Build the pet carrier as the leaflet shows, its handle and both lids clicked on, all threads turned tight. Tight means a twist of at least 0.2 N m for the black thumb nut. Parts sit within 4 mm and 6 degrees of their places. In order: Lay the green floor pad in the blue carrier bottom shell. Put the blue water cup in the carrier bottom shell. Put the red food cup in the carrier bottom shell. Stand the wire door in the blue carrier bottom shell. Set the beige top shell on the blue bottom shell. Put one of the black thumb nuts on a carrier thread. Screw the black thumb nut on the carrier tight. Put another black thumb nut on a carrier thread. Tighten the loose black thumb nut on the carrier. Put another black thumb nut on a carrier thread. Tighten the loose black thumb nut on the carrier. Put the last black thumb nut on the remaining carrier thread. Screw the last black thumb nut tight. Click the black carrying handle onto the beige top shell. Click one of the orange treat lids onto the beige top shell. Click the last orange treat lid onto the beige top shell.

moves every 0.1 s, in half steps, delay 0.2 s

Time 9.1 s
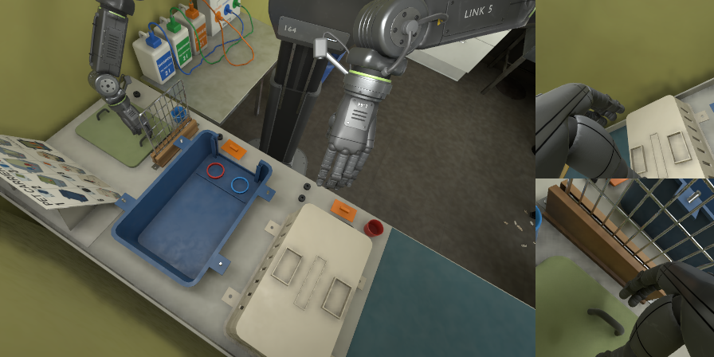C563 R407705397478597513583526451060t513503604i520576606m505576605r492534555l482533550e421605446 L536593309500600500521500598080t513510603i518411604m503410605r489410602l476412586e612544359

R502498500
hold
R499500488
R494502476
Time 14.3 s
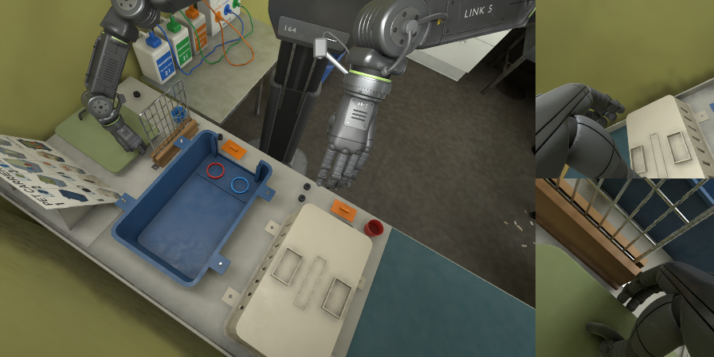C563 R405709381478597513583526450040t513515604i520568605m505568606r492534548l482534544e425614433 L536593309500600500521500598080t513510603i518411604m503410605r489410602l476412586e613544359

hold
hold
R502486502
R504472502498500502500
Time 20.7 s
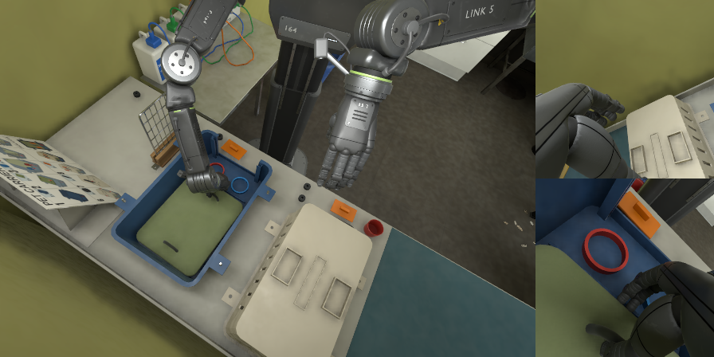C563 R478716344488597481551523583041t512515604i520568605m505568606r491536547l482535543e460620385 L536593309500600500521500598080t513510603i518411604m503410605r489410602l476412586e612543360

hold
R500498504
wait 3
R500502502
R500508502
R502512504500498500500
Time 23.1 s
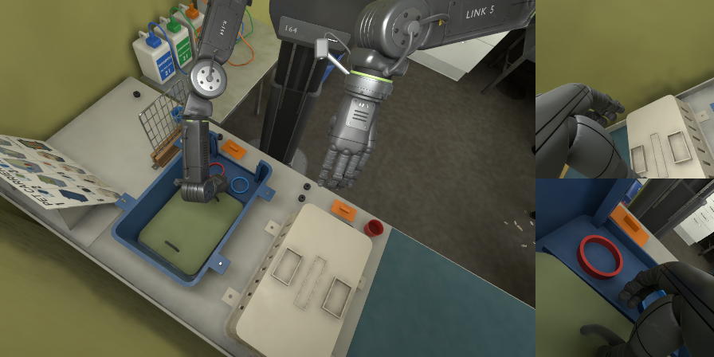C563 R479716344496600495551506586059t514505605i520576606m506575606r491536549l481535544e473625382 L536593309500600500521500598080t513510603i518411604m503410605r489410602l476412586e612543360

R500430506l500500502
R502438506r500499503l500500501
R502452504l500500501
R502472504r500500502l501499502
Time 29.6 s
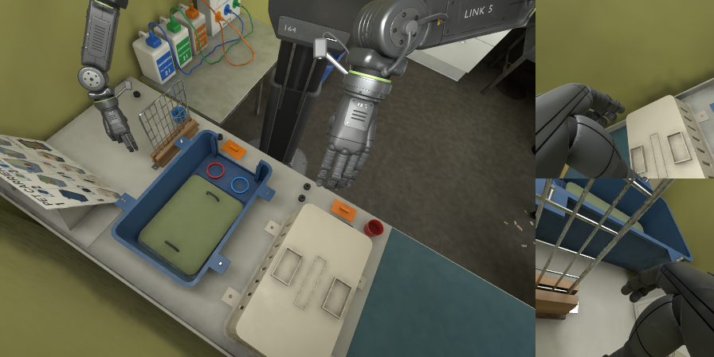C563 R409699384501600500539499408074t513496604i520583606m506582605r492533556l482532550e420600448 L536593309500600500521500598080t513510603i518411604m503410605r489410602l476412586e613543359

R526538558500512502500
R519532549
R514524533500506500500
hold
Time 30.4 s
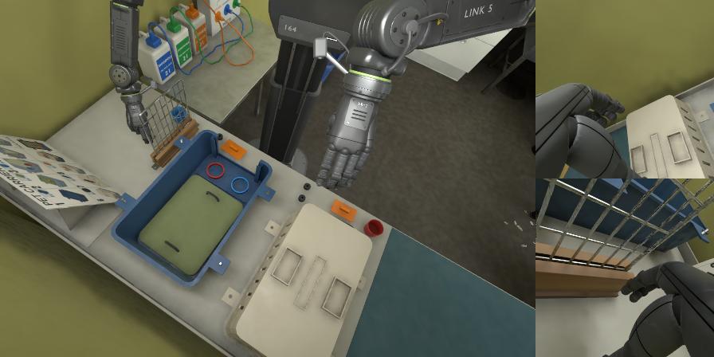C563 R414708396500600500530500405074t513496604i520583606m506582605r492533556l482532550e422604458 L536593309500600500521500598080t513510603i518411604m503410605r489410602l476412586e612543359

R502492504 L504494504
R502480504e500486504 L504480504e498484500
R502466502e500472502 L504466504e498470498
R502462502e502466502 L502460502e498462498
R502470502 L502470502e496472498
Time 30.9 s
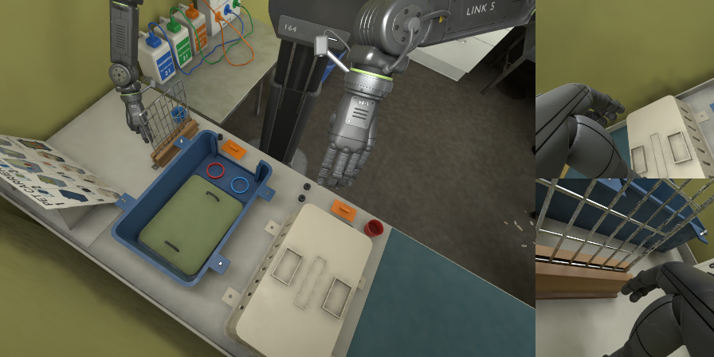C563 R414705396500600500530500405074t513496604i520583606m506582605r492533556l482532550e422602458 L536591309500600500521500598080t513510603i518411604m503410605r489410602l476412586e613541360

hold
hold
hold
L504498502
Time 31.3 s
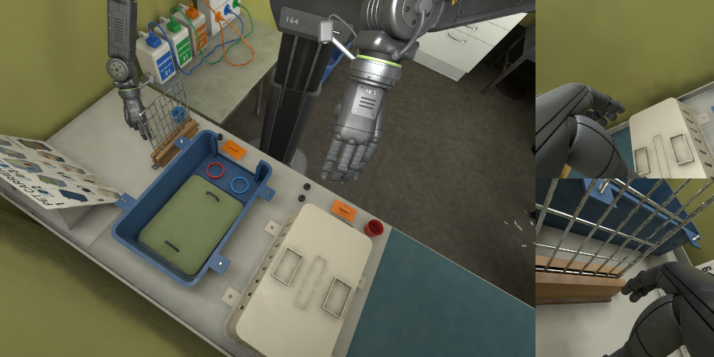C563 R414702396500600500530500405074t513496604i520583606m506582605r492533556l482532550e422599458 L536587309500600500521500598080t513510603i518411604m503410605r489410602l476412586e612538359

hold
hold
hold
Re505510510
Re509518519
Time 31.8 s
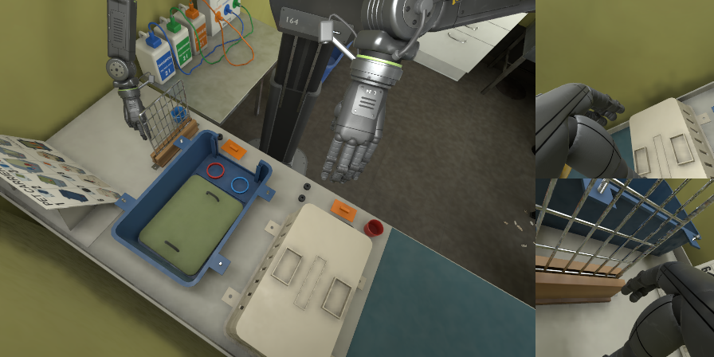C563 R414702396500600500530500405074t513496604i520583606m506582605r492533556l482532550e422599458 L536587309500600500521500598080t513510603i518411604m503410605r489410602l476412586e612538360

Re514526527
R502498504e516532531
Re520538535
Re527544538
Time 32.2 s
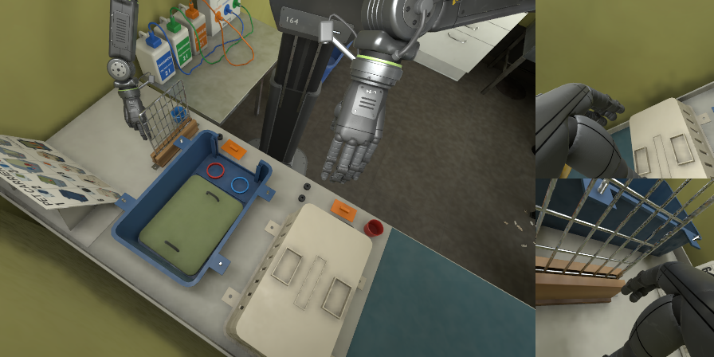C563 R414702396501600500530500405074t513496604i520583606m506582605r492533556l482532550e424602462 L536587309500600500521500598080t513510603i518411604m503410605r489410602l476412586e612538359

Re533552540
Re541562539
Re549574537
Re550572531
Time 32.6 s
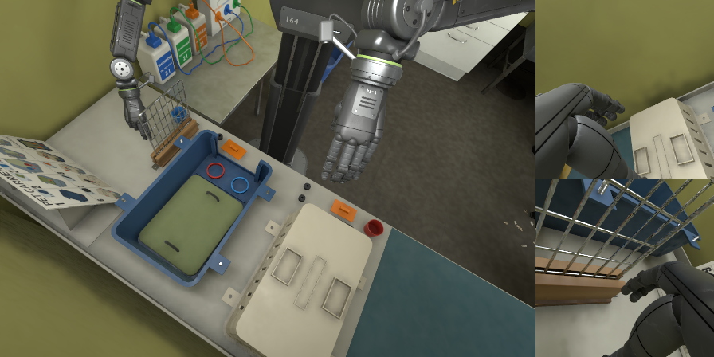C563 R414702396501600499530499405074t513496604i520583606m506582605r492533556l482532550e429610468 L536587309500600500521500598080t513510603i518411604m503410605r489410602l476412586e612538359

hold
hold
hold
hold
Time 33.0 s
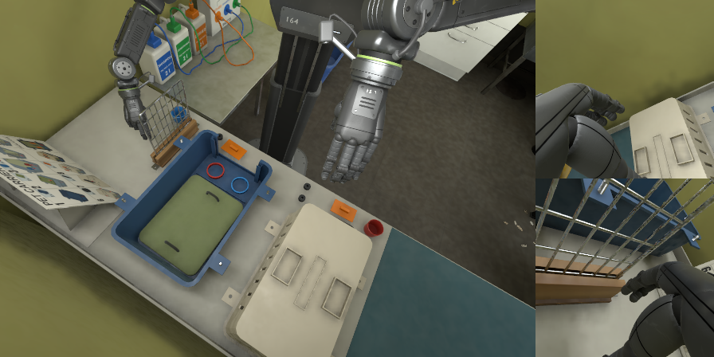C563 R414702396501600500530500405074t513496604i520583606m506582605r492533556l482532550e435619472 L536587309500600500521500598080t513510603i518411604m503410605r489410602l476412586e612538359

hold
R502498502
B500500497
B498499486
B496498469
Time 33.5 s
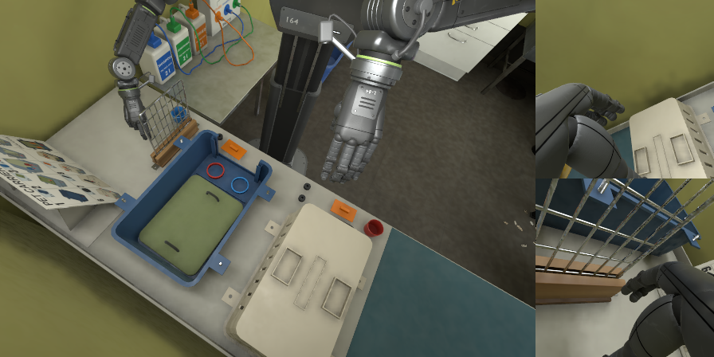C563 R414702396500600500530500404074t513496604i520583606m506582605r492533556l482532550e435619473 L535587309500600500522500598080t513510603i518411604m503410605r489410602l476412586e612538359

B493498453
B492497441
B491497435
B491497436
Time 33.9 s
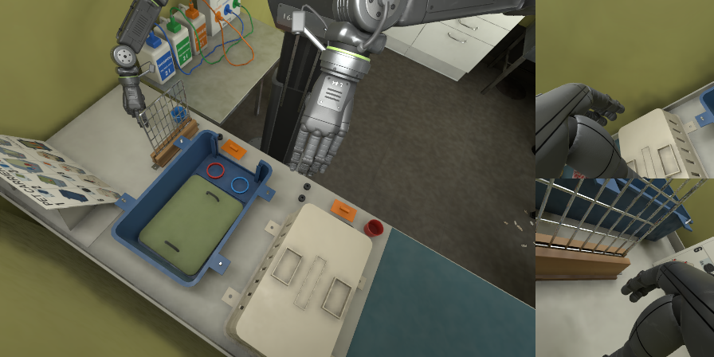C563 R407702421500600500515500401074t513496604i520583606m506582605r492533556l482532550e439619490 L514587316500600500536500593080t513510603i518411604m503410605r489410602l476412586e600538355

B492497443
B494497456
B496498472
hold
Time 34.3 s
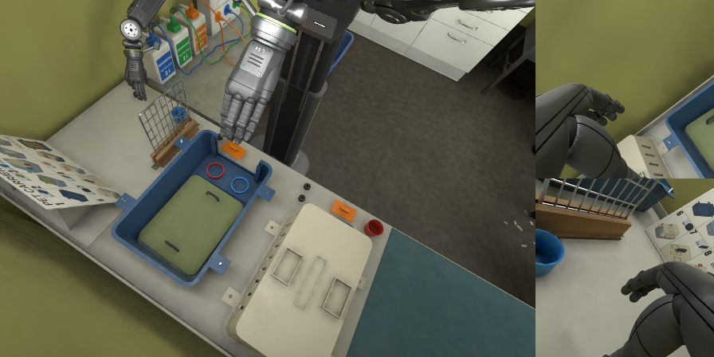C563 R403702445500600499501499400074t513496604i520583606m506582605r492533556l482532550e446619512 L495587326500600500549500587080t513510603i518411604m503410605r489410602l476412586e583538352

hold
hold
hold
hold
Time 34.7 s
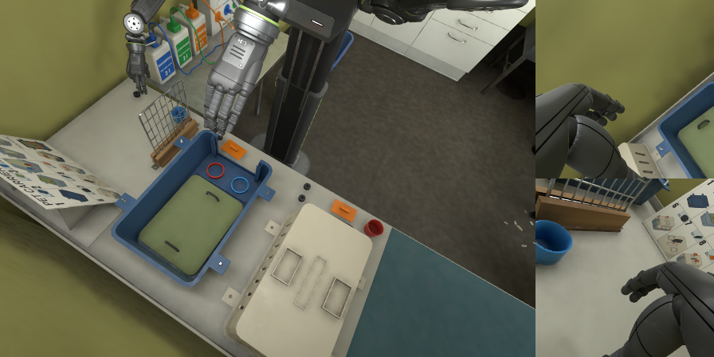C563 R403702447500600500499500400074t513496604i520583606m506582605r492533556l482532550e447619514 L493587327500600500551500586080t513510603i518411604m503410605r489410602l476412586e581538352

hold
hold
hold
hold
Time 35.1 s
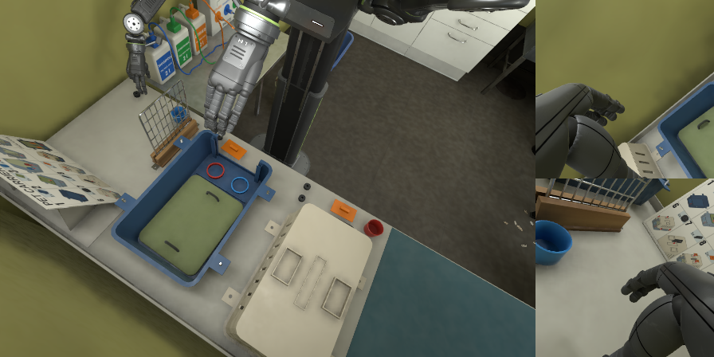C563 R403702448500600500499500400074t513496604i520583606m506582605r492533556l482532550e448619514 L492587328500600500551500586080t513510603i518411604m503410605r489410602l476412586e581538352

R514500493500502500500
R529502484500506500500
R554506470500512500500
R577510457500518500500
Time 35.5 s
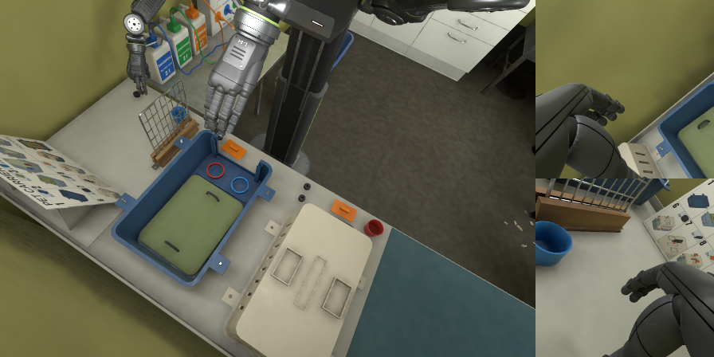C563 R406702446500600500497500400074t513496604i520583606m506582605r492533556l482532550e448619514 L492587327500600500551500586080t513510603i518411604m503410605r489410602l476412586e581538352

R598512443500522500500
R612512436500524500500e524524504
R614512432498524500500
R604510437498524500500
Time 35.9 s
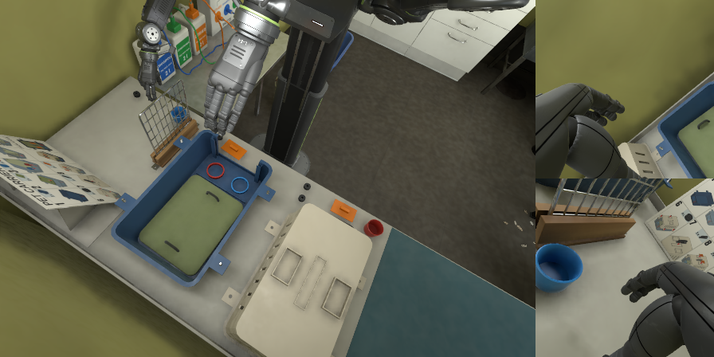C563 R419704439500600501487501401074t513496604i520583606m506582605r492533556l482532550e448618515 L492587327500600500551500586080t513510603i518411604m503410605r489410602l476412586e581538352

R579506450498520502500
R556504466500516502500
R531502482
hold
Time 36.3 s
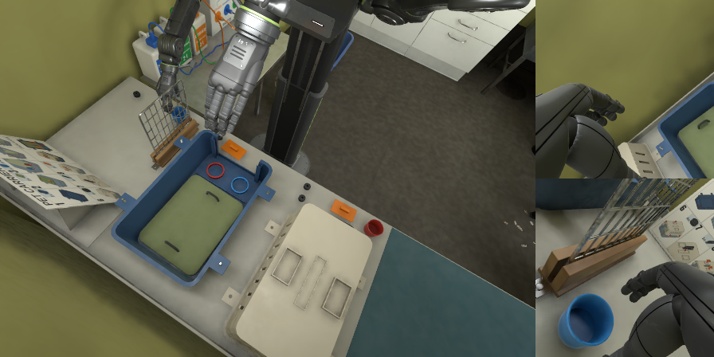C563 R434706429500600500474500403074t513496604i520583606m506582605r492533556l482532550e462631515 L493587327500600500551500586080t513510603i518411604m503410605r489410602l476412586e581538352

hold
hold
hold
hold
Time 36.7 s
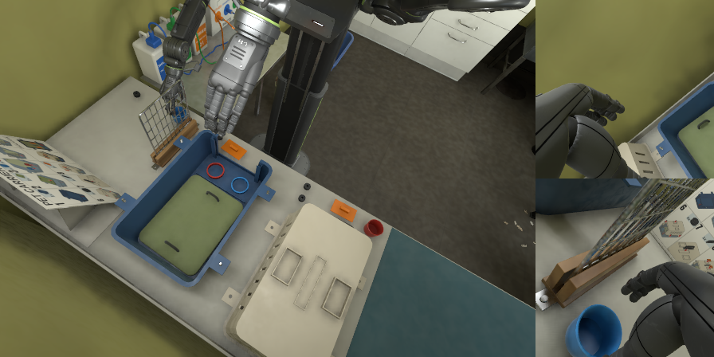C563 R435706428500600500473500404074t513496604i520583606m506582605r492533556l482532550e465633515 L492587327500600500551500586080t513510603i518411604m503410605r489410602l476412586e581538352

R502512500 L504498502
R502526500
R502544498
R502554500
R502550500
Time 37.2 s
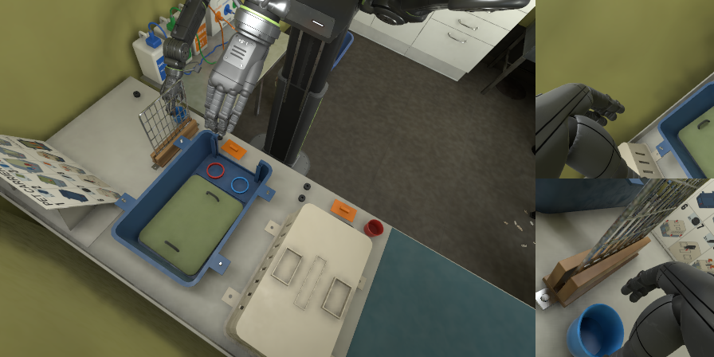C563 R435710428500600500473500404074t513496604i520583606m506582605r492533556l482532550e465635513 L492587327500600500551500586080t513510603i518411604m503410605r489410602l476412586e581538352

R502536500
R502518500
hold
hold
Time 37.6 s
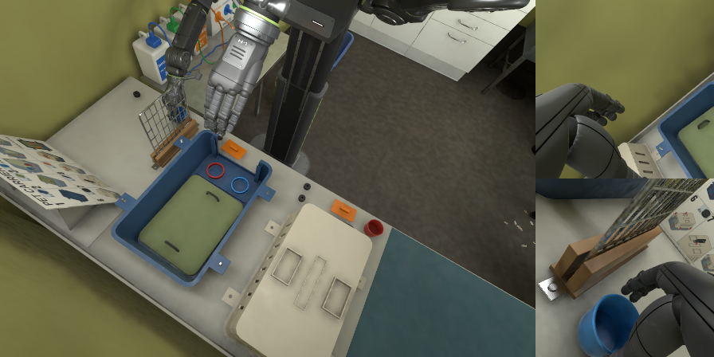C563 R435717428500600500473500404074t513496604i520583606m506582605r492533556l482532550e465637510 L492587327500600500551500586080t513510603i518411604m503410605r489410602l476412586e581538352

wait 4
R500498502
hold
hold
hold
